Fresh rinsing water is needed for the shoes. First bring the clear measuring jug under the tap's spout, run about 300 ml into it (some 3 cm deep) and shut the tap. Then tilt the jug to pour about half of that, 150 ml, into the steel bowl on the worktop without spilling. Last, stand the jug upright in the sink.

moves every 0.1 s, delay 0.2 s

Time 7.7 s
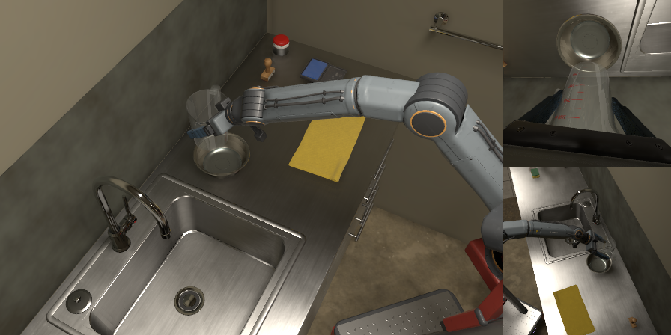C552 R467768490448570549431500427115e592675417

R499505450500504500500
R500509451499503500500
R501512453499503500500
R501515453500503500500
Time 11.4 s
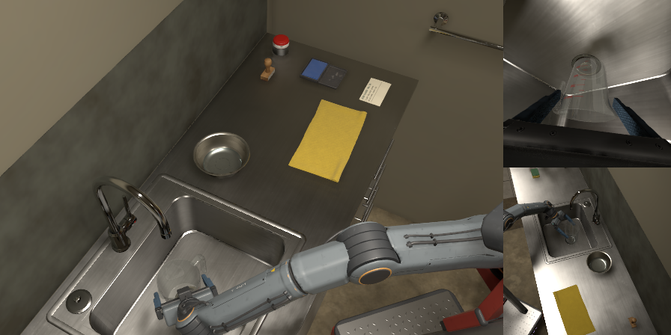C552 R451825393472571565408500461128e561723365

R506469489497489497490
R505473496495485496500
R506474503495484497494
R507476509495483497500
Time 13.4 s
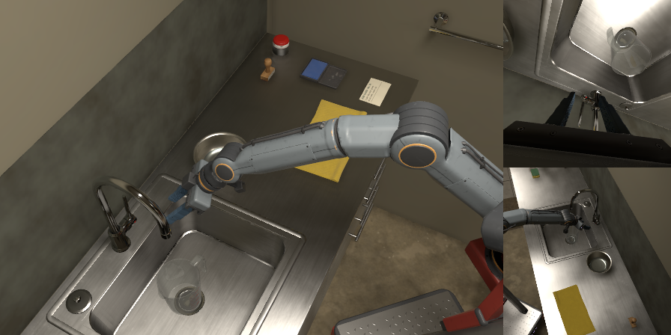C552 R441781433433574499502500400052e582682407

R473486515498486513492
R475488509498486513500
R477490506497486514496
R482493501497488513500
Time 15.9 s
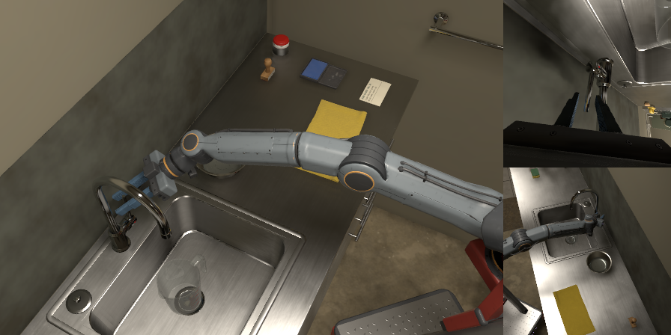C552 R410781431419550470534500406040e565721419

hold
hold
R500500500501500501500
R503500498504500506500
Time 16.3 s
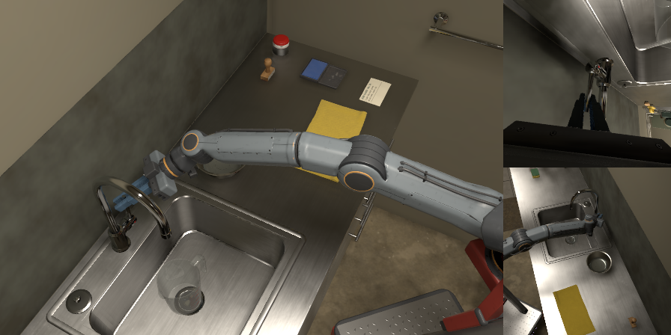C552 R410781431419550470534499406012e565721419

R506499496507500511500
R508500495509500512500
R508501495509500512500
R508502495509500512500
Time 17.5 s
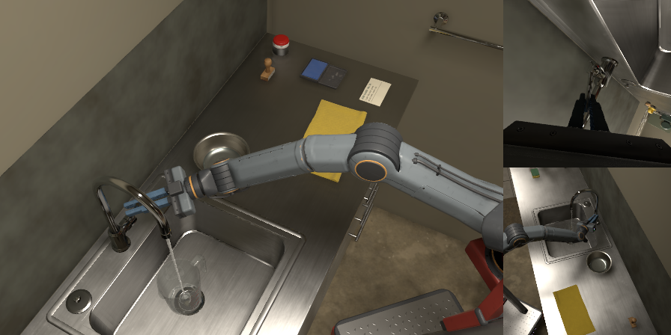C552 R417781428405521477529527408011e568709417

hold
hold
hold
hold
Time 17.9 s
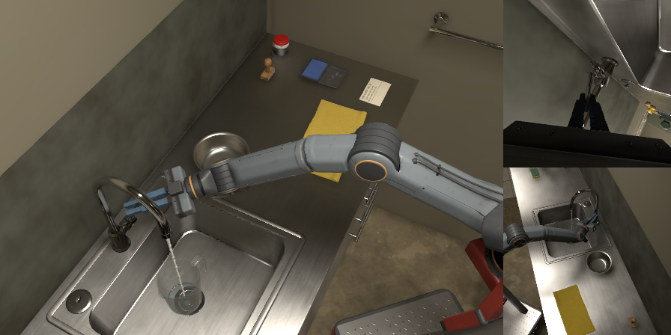C552 R417781428405521477529527408011e568709417

hold
hold
hold
hold
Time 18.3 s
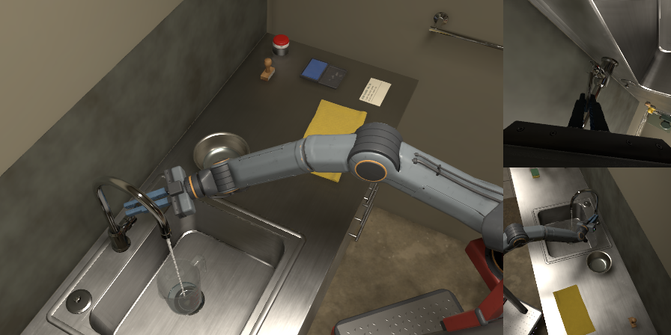C552 R417781428405521477529527408011e568709417

hold
hold
hold
hold
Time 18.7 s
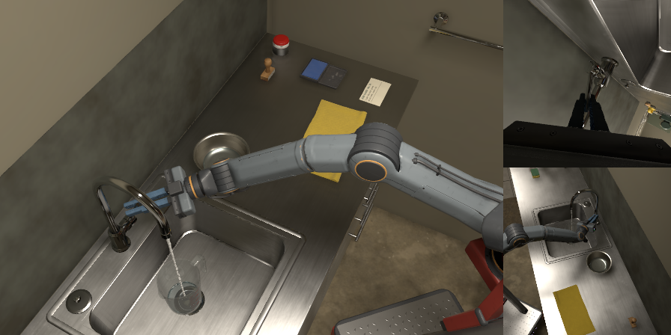C552 R417781428405521477529527408011e568709417

hold
hold
hold
hold
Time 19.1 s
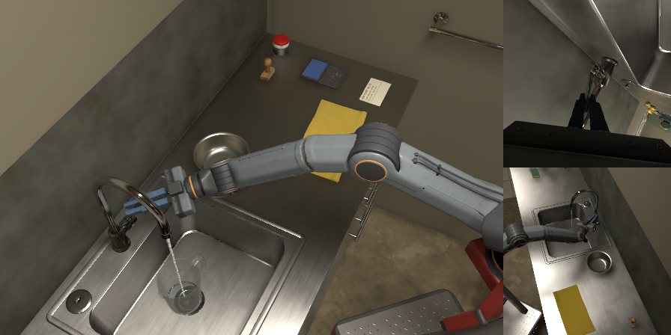C552 R417781428405521477529527408011e568709417

hold
hold
hold
hold
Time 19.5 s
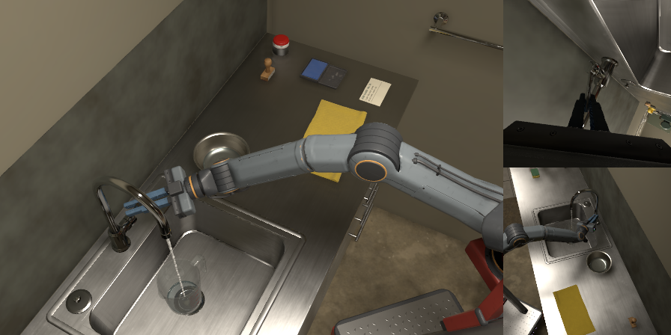C552 R417781428405521477529527408011e568709417

hold
hold
hold
hold
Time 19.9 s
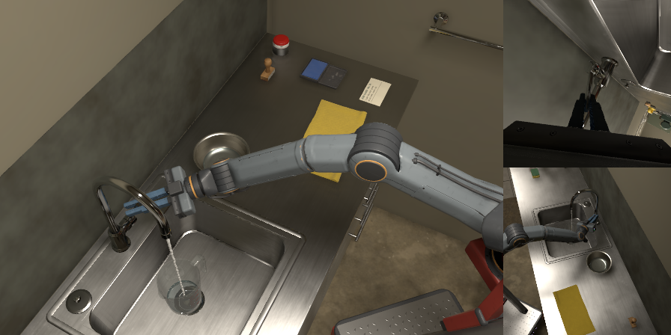C552 R417781428405521477529527408011e568709417

hold
hold
hold
hold
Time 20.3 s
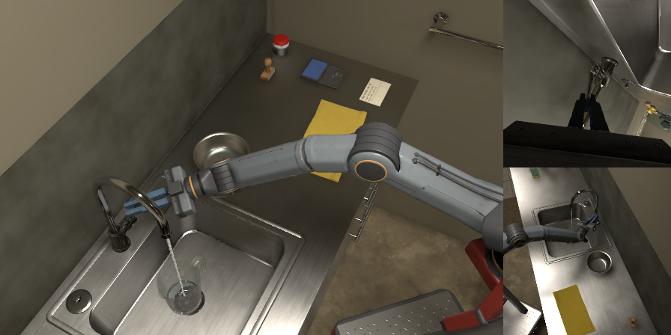C552 R417781428405521477529527408011e568709417

hold
hold
hold
hold
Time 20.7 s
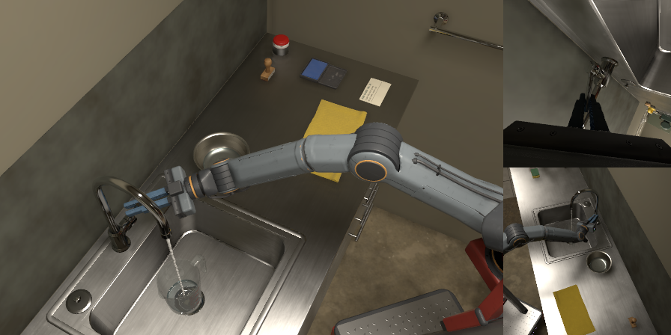C552 R417781428405521477529527408011e568709417

hold
hold
hold
hold
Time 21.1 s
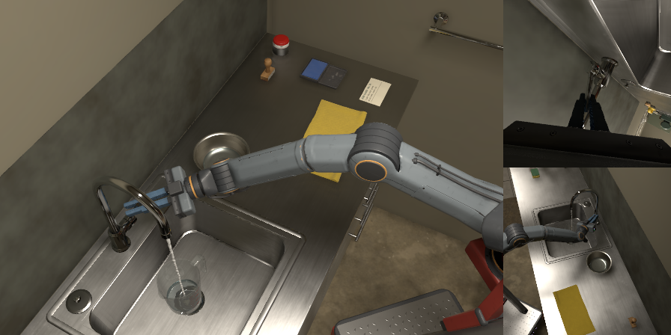C552 R417781428405521477529527408011e568709417

hold
hold
hold
hold
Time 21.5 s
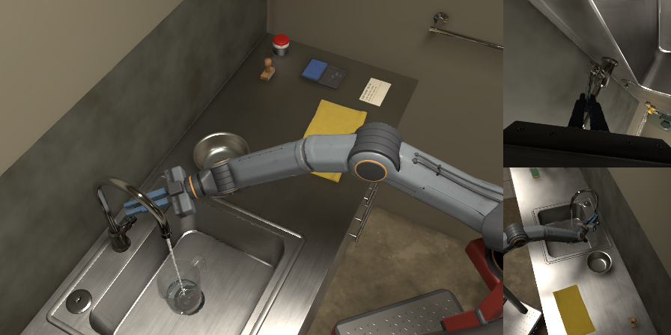C552 R417781428405521477529527408011e568709417

hold
hold
hold
hold
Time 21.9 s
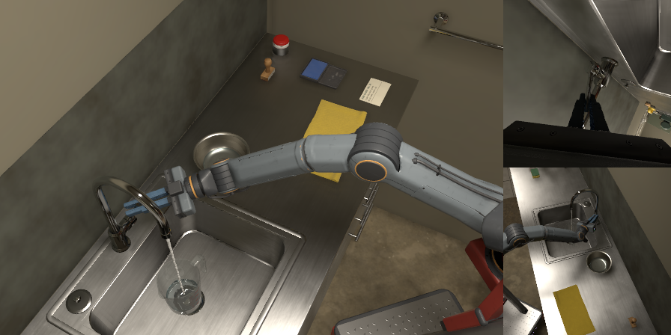C552 R417781428405521477529527408011e568709417

hold
hold
hold
hold
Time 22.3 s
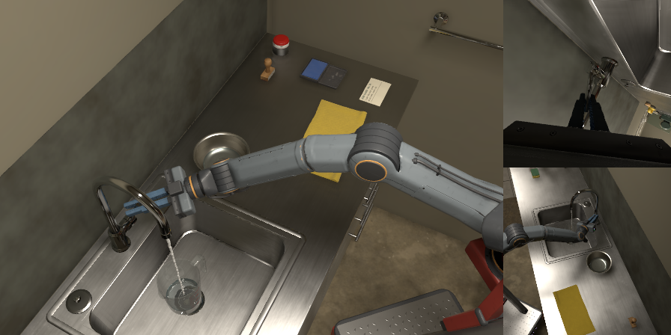C552 R417781428405521477529527408011e568709417

hold
hold
hold
hold
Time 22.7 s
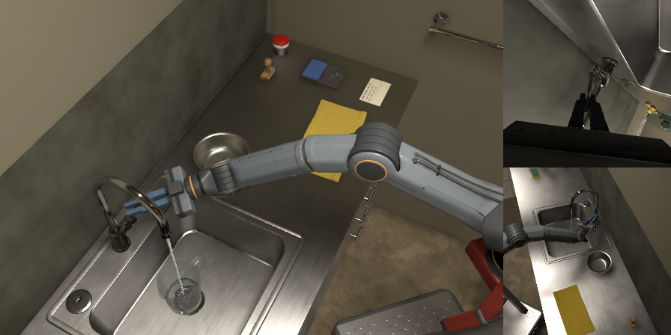C552 R417781428405521477529527408011e568709417

hold
hold
hold
hold
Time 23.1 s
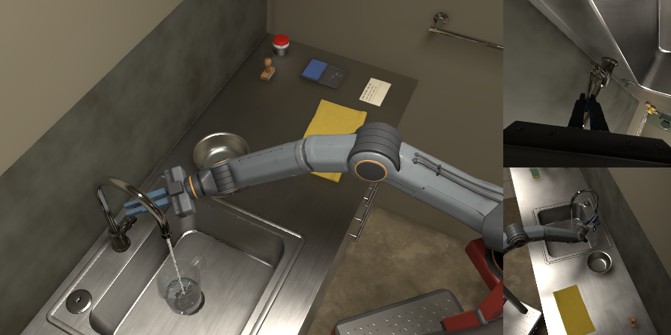C552 R417781428405521477529527408011e568709417

hold
hold
hold
hold
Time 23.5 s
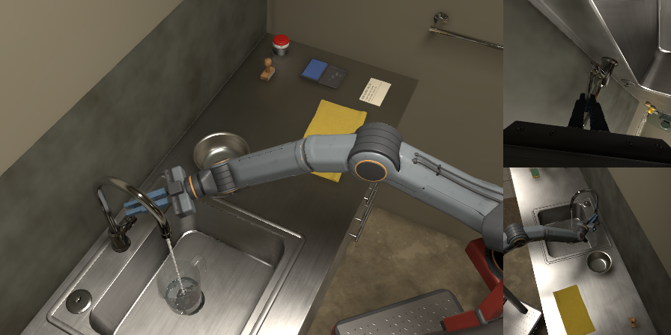C552 R417781428405521477529527408011e568709417

hold
hold
R496502501501500494500
R492501503498500489500
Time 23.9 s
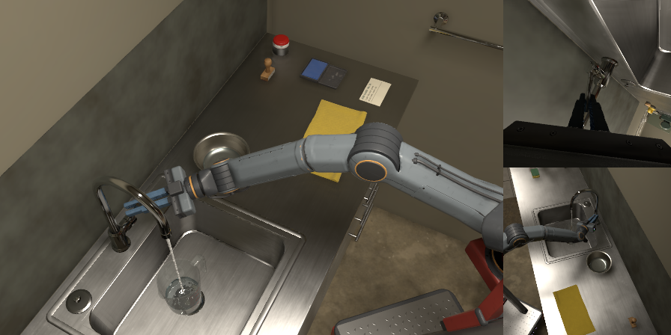C552 R417781428405521477529527408011e568709417

R489500505495501487500
R489500505495502487500
R489500505495501488500
R488500505494501488500
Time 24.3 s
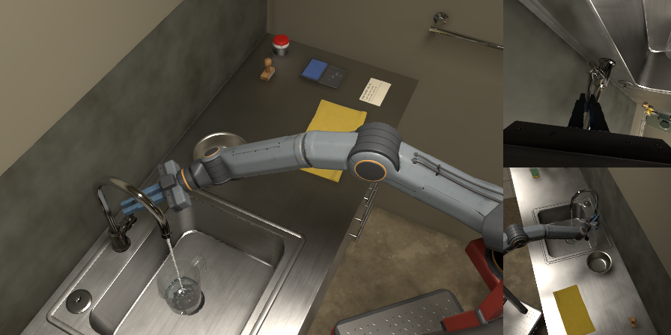C552 R414781429412538473534513407011e568710418

R488500505494501489500
R487500505494501490500
R488500505495501491500
R490500505496502493529
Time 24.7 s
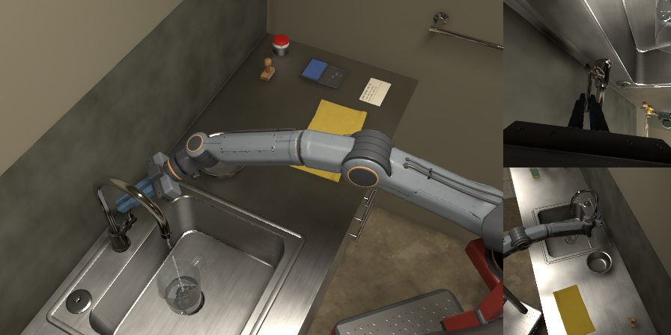C552 R411781431420551469535499406011e565720419

hold
R493499503
hold
hold
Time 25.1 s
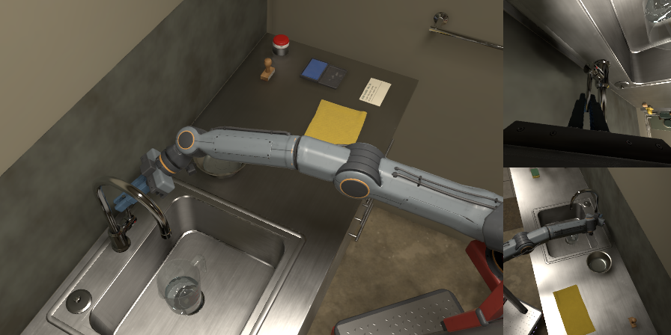C552 R409780432422555469534495406028e563729420

R500499500499500500500
hold
R500500501
hold
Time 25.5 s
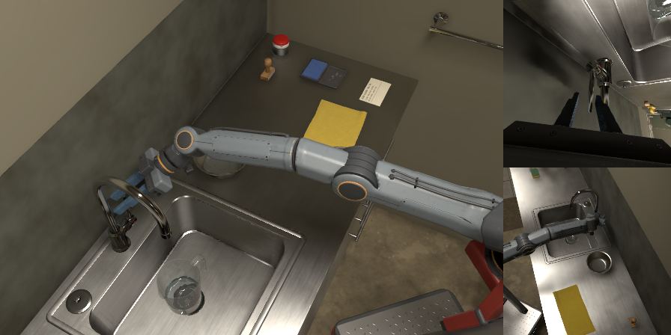C552 R408781432423555468534494406040e563732420

hold
hold
R507494503503500501500
R515489506506500502500
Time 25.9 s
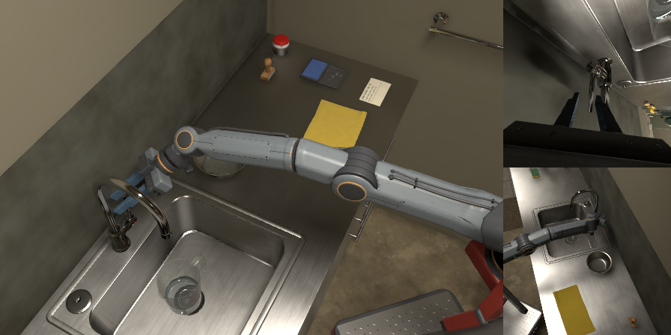C552 R408781432423555468534494406040e563732420

R526481509506499501500
R533485511503498497503
R538493508503496492500
R537508502505493487506
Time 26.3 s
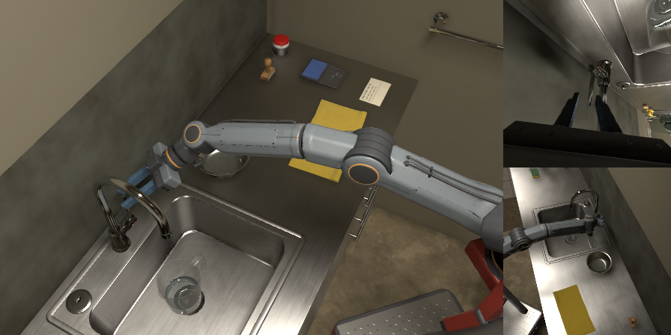C552 R418775436422556471535500406040e569710421

R535520496507491484500
R534525494507490484500
R531528489507489485500
R529528486508490485505
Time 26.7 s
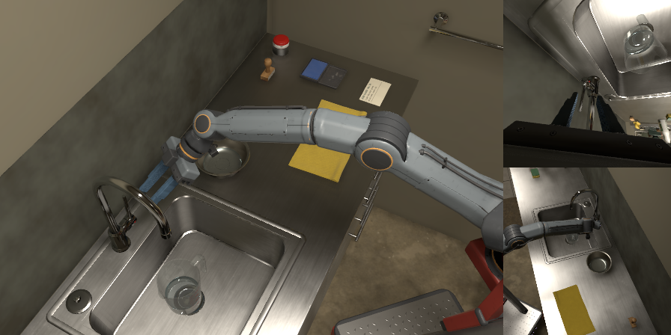C552 R434783434441574468548500412046e572704421

R527527483509490486500
R526524482509490486500
R526523483509490486500
R527523481510490487504
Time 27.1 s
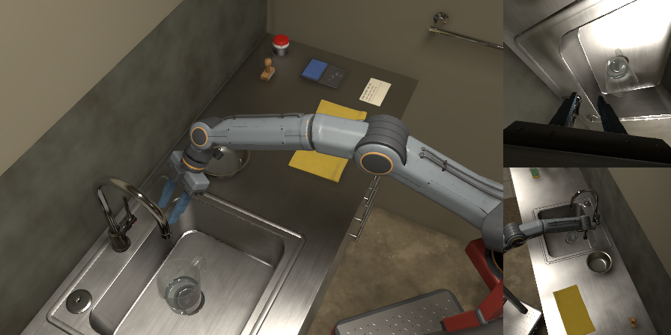C552 R444793428458586470558500419051e571704417

R528523482511490488500
R529522483511490488503
R528523487511490488500
R526523490511490489500
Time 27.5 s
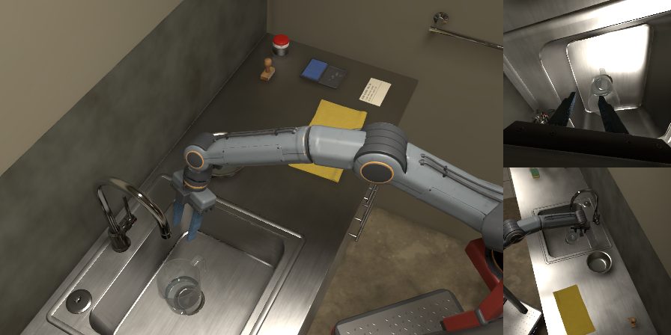C552 R458804420481596481571501430058e569703410

R519521494510492490500
R511516497508494493500
R505510500505497496500
hold
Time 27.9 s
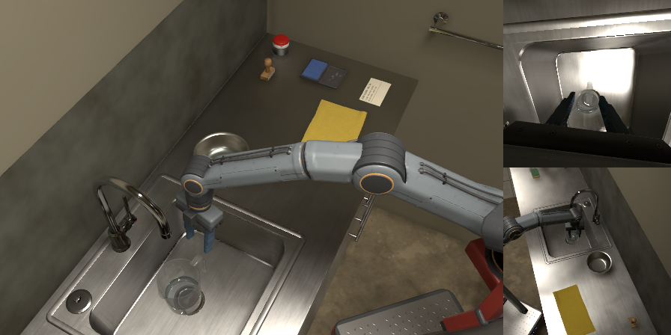C552 R465812418494600492578500438058e567705405

hold
hold
R500511497500499500500
R499523495
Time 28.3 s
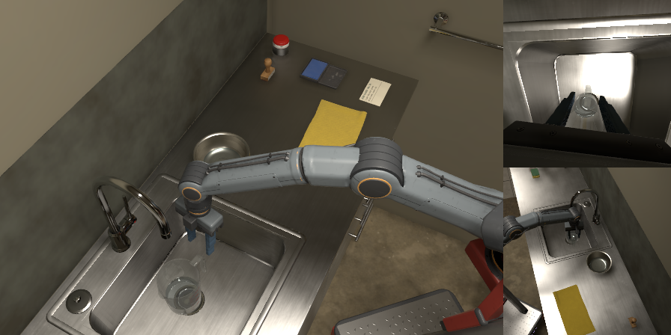C552 R465812418494600493578500438058e566706404

R498536494
R497540495500499500500
R498540495
R498536496
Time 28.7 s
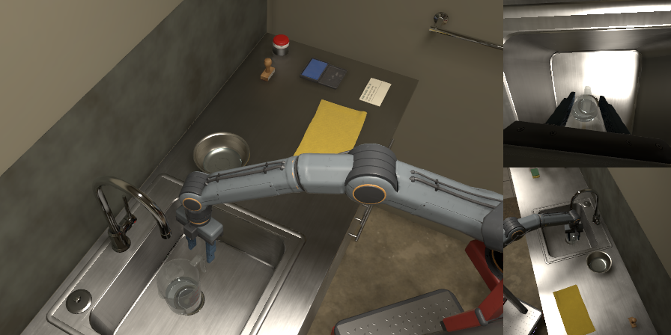C552 R464828415495600493580500439058e563713404

R498529498
R499526498
R499518499
R499512499
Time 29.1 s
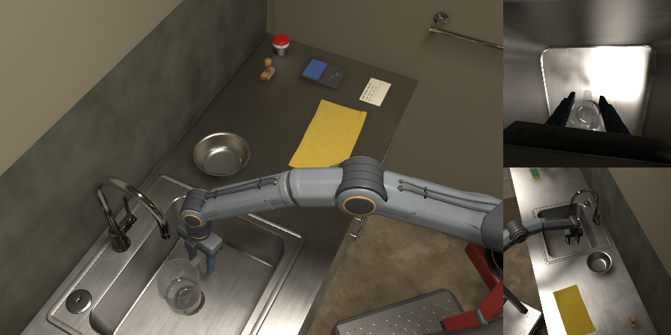C552 R463840414495600493580500439058e560722403

R499505500
hold
hold
R501500500500500500460
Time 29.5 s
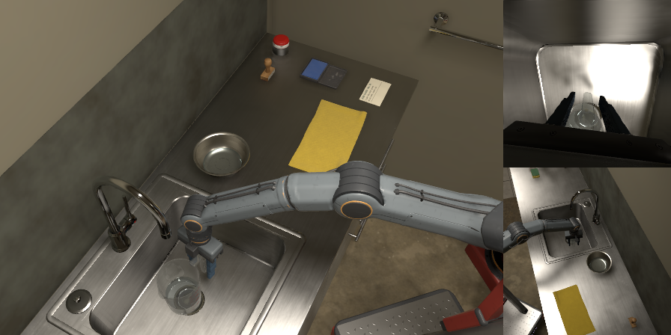C552 R463842414495600493580500439058e560724403

R501500500500500500460
R500500500500500500460
hold
R500500500500500500460
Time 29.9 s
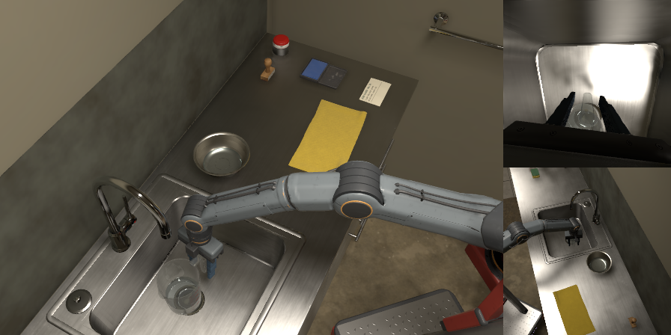C552 R463842414495600493580500439042e560724403

R501500500500500500469
hold
hold
R500498500
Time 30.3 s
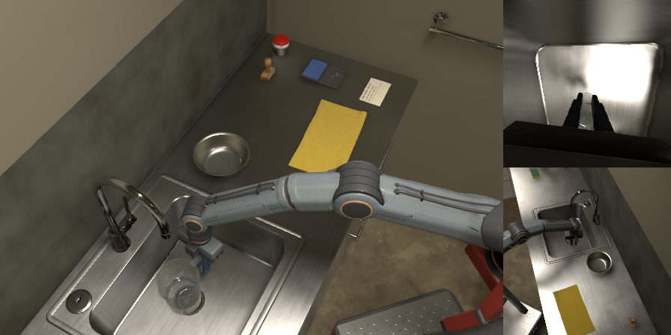C552 R463842414495600493580500439022e560724403

R500492500
R500485500
R499480499
R499479500498500502500
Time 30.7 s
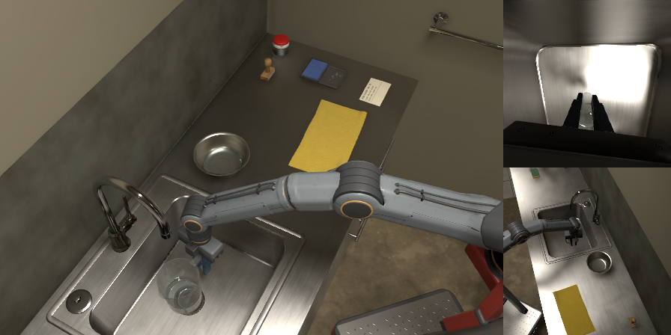C552 R463840414496600494580500439022e560723403

R499486500
hold
hold
hold
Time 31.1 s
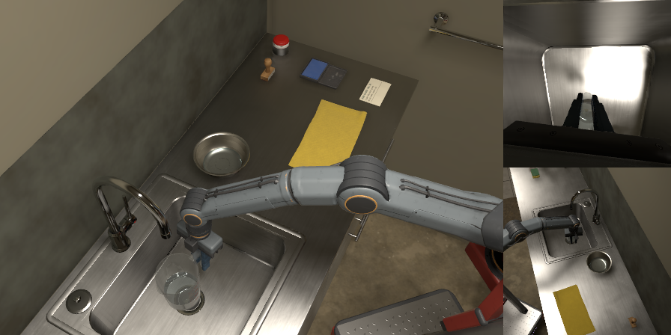C552 R463835414495600494580500439022e561719403

R500498500498500501500
hold
R500492503499499501500
R502481507501497500500
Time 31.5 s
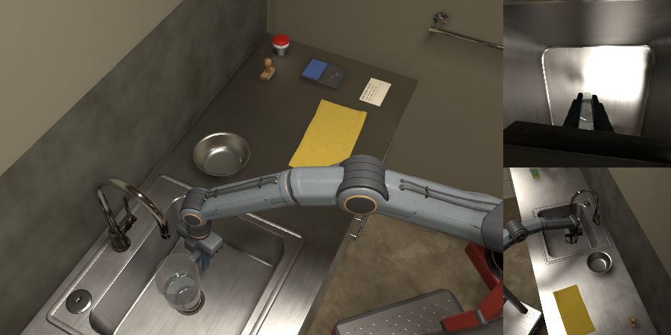C552 R463835415495600493580500440022e561719403

R504468515502495499500
R506461523503494498500
R507458529504494497500
R508458532505494497500
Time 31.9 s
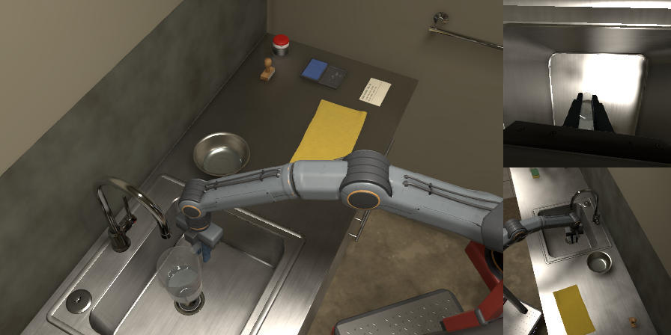C552 R465822422498600498584500446022e563714405

R508459534505493497500
R509460535505493497500
R509460536506494497500
R509461535506494498500
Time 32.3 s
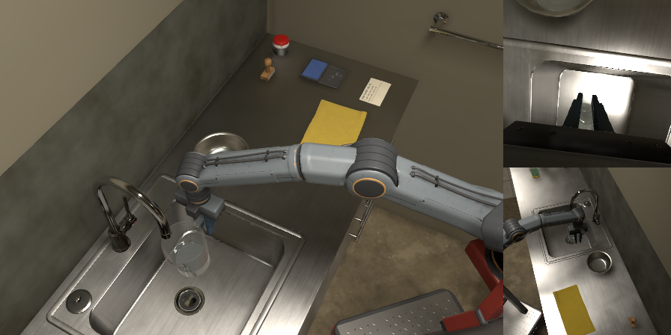C552 R469807435503600506589500454022e566709408

R509461535506493498500
R509461537506493498500
R509461537507493498500
R509462537507493498500
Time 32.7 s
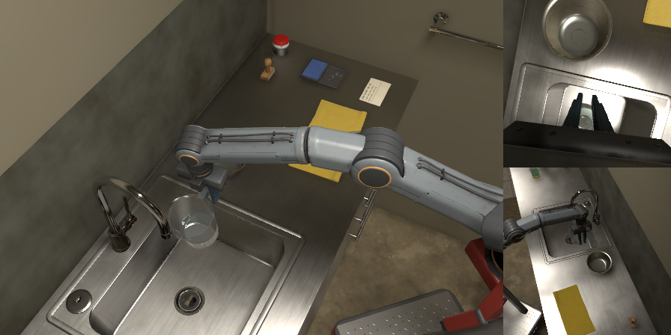C552 R473791450506598516593500463022e569704411

R510462537506493498500
R510463539506494498500
R510463539507494498500
R509464539507493499500
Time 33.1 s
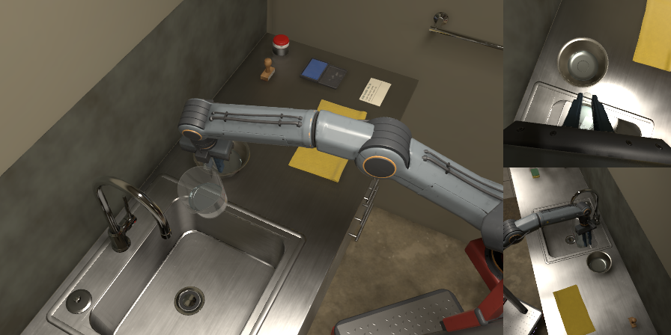C552 R477776466508596527596500473022e572700415

R510467541507493499500
R510468542507494499500
R509471544508494499500
R509474546508494499500
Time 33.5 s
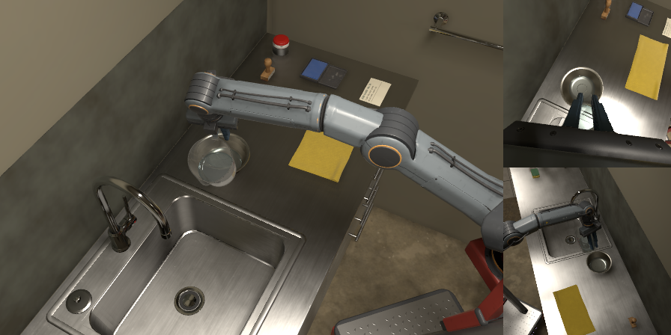C552 R481762484507592539599500483022e575697419

R508479548508494500500
R508486550508494500500
R507494550509494500500
R504503551509494500500
